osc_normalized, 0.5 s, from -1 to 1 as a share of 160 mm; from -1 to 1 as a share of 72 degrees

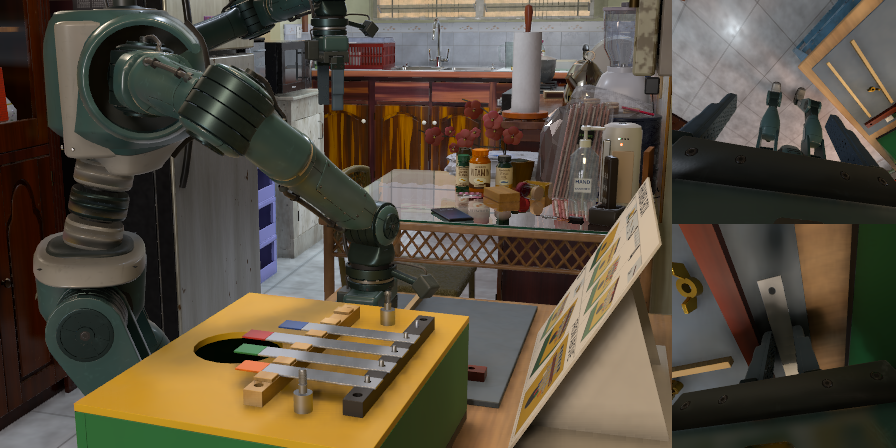R 337 -385 22, 0 0 -100, -52 -85 0, 23. L 395 133 349, 0 0 -100, 0 -100 0, 110. Base. Camera 36 -1523 498, 21 95 -22, 98 -22 -1

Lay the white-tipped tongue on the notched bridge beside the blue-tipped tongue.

[-0.017, -0.079, 0.632, 0.000, -0.003, -0.007, 0.73, 0.000, 0.000, 0.000, 0.000, 0.000, 0.000, -1.00, 0.000, 0.000, 0.000]
